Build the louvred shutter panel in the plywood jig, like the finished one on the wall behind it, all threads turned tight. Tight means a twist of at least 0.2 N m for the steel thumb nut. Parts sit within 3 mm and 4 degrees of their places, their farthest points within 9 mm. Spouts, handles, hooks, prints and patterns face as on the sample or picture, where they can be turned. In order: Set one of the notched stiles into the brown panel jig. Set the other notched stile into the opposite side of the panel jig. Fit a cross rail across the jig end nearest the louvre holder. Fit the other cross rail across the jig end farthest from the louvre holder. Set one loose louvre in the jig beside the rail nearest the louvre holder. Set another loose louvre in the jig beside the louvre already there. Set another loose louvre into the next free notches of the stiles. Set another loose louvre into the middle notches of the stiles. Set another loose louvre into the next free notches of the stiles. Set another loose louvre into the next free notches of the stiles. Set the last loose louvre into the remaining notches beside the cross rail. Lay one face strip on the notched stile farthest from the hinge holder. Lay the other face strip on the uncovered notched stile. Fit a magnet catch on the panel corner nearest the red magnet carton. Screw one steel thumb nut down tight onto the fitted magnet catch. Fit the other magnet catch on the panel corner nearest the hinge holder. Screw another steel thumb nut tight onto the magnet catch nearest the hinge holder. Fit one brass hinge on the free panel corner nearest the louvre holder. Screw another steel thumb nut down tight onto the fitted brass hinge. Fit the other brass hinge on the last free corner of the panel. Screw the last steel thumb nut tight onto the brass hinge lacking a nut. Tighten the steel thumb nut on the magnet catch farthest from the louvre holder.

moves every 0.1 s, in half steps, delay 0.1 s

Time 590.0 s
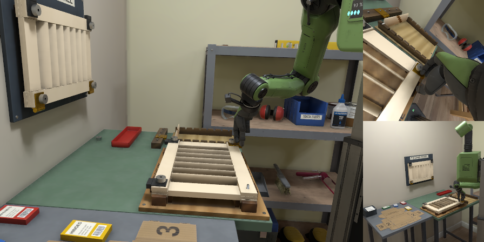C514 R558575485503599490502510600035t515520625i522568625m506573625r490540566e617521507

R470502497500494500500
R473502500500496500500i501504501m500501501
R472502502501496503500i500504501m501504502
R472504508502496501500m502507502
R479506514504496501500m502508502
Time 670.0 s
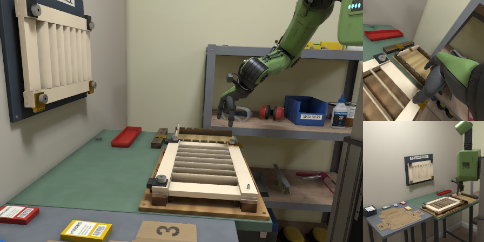C514 R543559498486599502475495597055t515499625i515593626m506544574r490540566e606499526

R415516555515514499500t500511500i500490500
R415516557514516496500t500505500i500498500
R414516559510518495500t501516499i501488499m500500498r500501498
R416514559508518496500t500503500i500496500m500500501r500501500
R415514561506518496500t500502500m500500501r500500501
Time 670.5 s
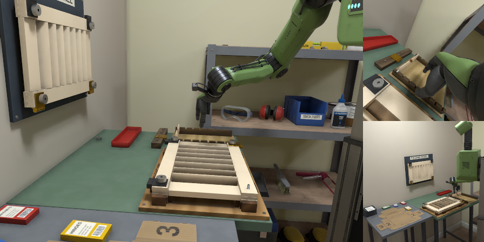C514 R521564513490598516489483598033t515514625i515580626m506544574r490540566e592508518

R417514564502518494500m500500501
R416514565499516496500
R421516563495512496500
R432524556492510498500
R448536544490508499500
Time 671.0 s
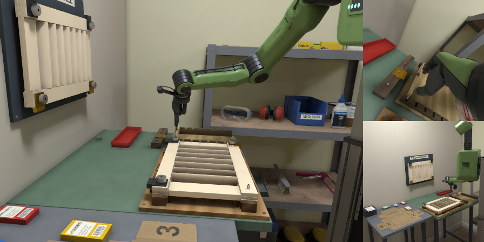C514 R499569530499599516503484599029t515516625i515577626m506544574r490540566e572512508

R464548533488506498500
R476556522486502498500
R486550512488500498500
R494538506491500501500
R497520501
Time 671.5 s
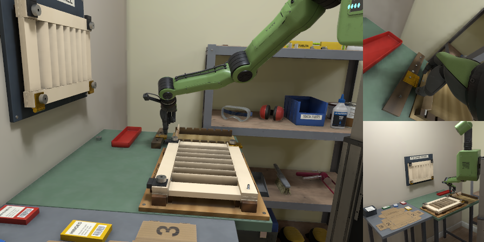C514 R490581538502600504508496600029t515516625i515577626m506544574r490540566e557510498

hold
hold
hold
hold
hold
R501500503
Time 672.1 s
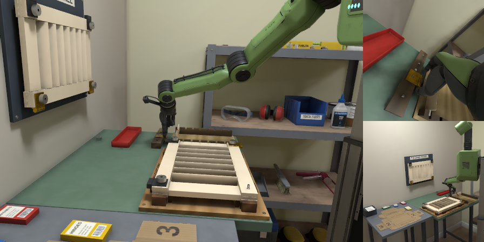C514 R489584538501600503508497600029t515516625i515577626m506544574r490540566e556510497

hold
hold
R500498500
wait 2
R501512504500492500500
R503522509498488499500
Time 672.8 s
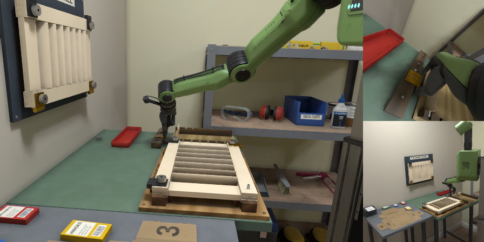C514 R489584539501600503507497600029t515516625i515577626m506544574r490540566e556510497

R504526508498492499500
R499520502497496501500
hold
R500502500
R500500500
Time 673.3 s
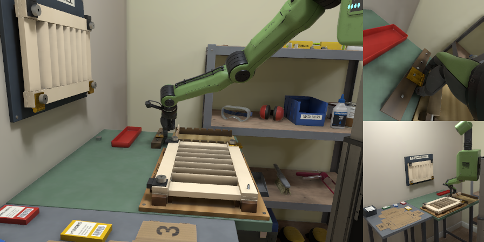C514 R490589540501600501501499600029t515516625i515578626m506544574r490540566e555510496

hold
Rt500505500i500495500
Rt500506500i500494500
Rt500506500i500494500
Rt500499500i500493500
Rt500499500i500493500
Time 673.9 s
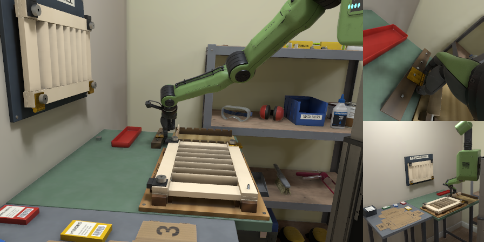C514 R490589540501600501501499600023t515520625i515572626m506543574r490540566e555510496

Rt500505499i500495499r500500499
Rt501515497i501491497m500500497r500500497
Rt502521495i502486495
Rt502518496i502486496m500500497r500500497
Rt501510498i501491498m500500497r500500497
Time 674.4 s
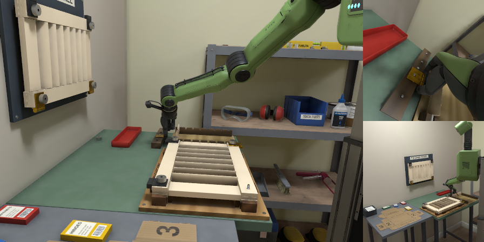C514 R490589540501600501501499600021t515521624i515570625m506543572r490540564e555510496

Rt501508499i501492499m500500497r500500497
Rm500500497r500500497
Rm500500497r500501497
R498496499m500500497
R498482499503502499500
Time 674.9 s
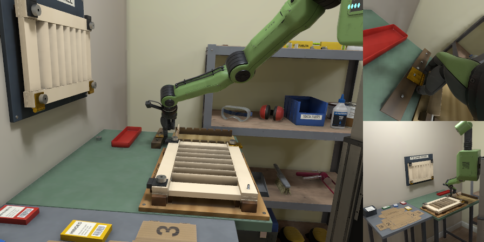C514 R490589540501600501501499600022t515520624i515571626m506544567r490541559e555510496

R498464499505504497500m500501498r500501498
R497444501506510496500t501510498m500501498
R497430501508518496500t501509498
R499424497507522498500t501510498i501491498r500501499
R503430497507520498500t500511498i501489497m500500499
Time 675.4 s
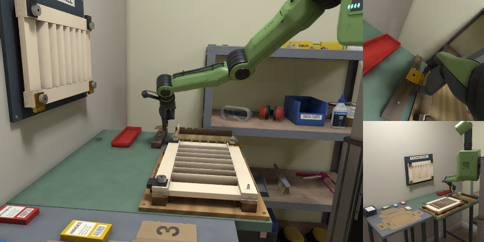C514 R489576540504600506511493599022t515521624i515571626m506545564r490542557e556509499

R503456497504512499500t501513498i502487497
Rt501515498i502486497
Rt501517497i502484496
Rt501518496i502483496
hold
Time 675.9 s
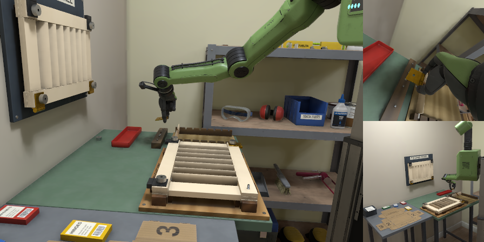C514 R489568540505600509518491598021t515521624i515571625m506545563r490543556e555507501

hold
Ri502482495 B497500502
B489500508
R502498501 B478500517
B466499527
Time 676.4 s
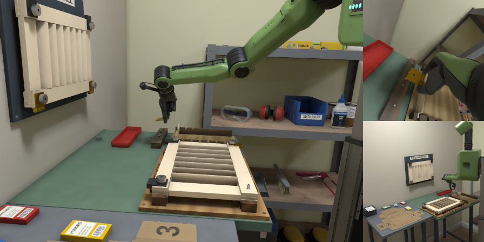C514 R490569539505599509517490598021t515521624i515570625m506545563r490543556e557507501

R506494500 B456498535
B447498540
R503498499 B441498543
R502500501 B437497547
B435497550
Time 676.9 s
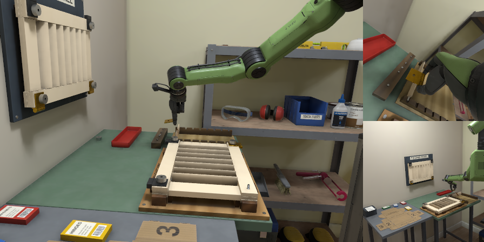C514 R501568529504600509504491599021t515521624i515570625m506545563r490543556e570507501

B435497548
B437497546
B442497543
B449498537
B457498530
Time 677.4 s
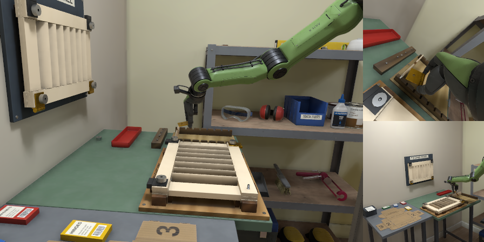C514 R515568519502600510486491599021t515521624i515570625m506545563r490543556e587507503

R496502499 B467499523
B478499515
R498502499 B490499506
R496502499 B498499508
B501499519
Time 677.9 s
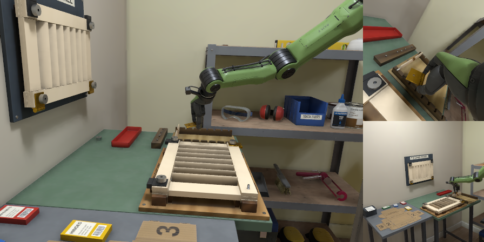C514 R521568517501600510480491597021t515521624i515570625m506545563r490543556e596507506

R497498495 B501499537
B500499552
R503496497 B500499562
R503498497 B500499567
B500499568
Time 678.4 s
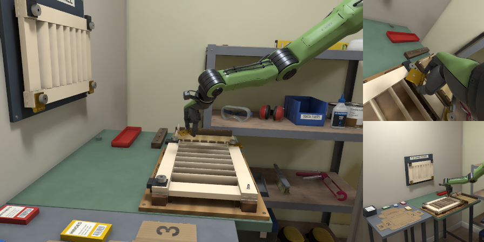C514 R513568485499600510463491593021t515521624i515570625m506545563r490543556e590507491

B500499563
B500499555
B500499543
B500499528
R499500504
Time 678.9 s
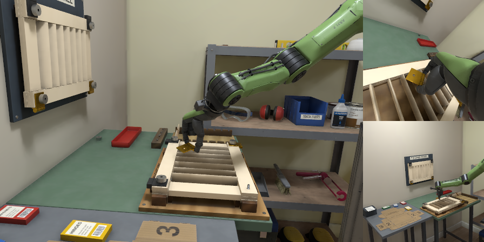C514 R513568447497600510445491583021t515521624i515570625m506545563r490543556e587507466

hold
R499500504
hold
hold
hold
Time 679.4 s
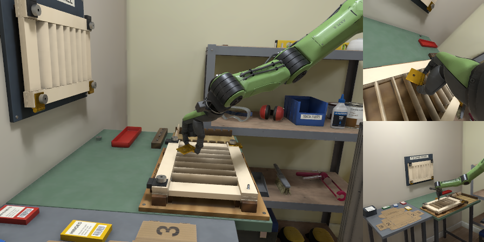C514 R513568446497599510444490583021t515521624i515570625m506545563r490543556e587507465

R519498481497508497500 B500500500
R539500462495516496500
R556500442494522494500
R569498430492526491500
R574498425492528491500
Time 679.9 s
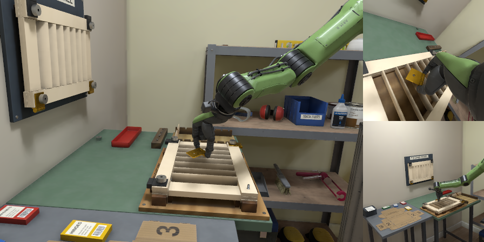C514 R522568436502600506455496589021t515521624i515570625m506545563r490543556e588509460

R572500426492528491500
R568500425492526491500
R567500423492524491500
R561506423494524494500
R554516431496528494500
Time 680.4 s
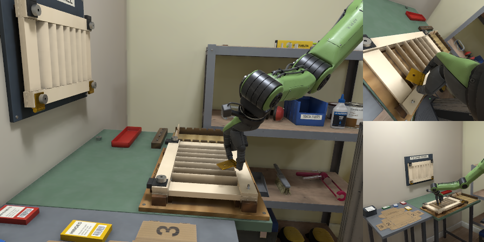C514 R541568415509600497478505598021t515521624i515570625m506545563r490543556e594511445

R549524453501530496500
R543530476507532498500
R537526491509526499500
R528516497507518498500t502516496i502484496
R515506499504510499500t501510498i501490498m500501499
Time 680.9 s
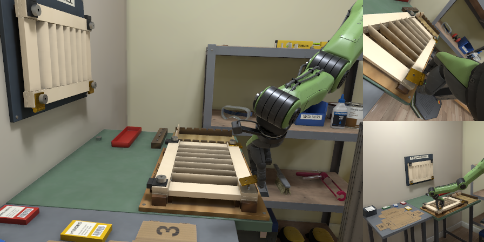C514 R553575407511599498505501600021t515521624i515570625m506545563r490543556e598509432

R504502499t501508499i501492499
R500500500m501500500
Rm500500501
R500500500499500502500
R501504498499506510500
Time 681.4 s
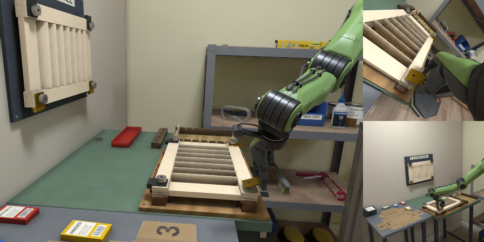C514 R554575407511599499508500600022t515521625i515571626m507545563r490543556e598509430

R501508496496512518500
R501510498498508514500
R500508500498504506500
R502506501t501509498i501491498
Rt501511498i501489498
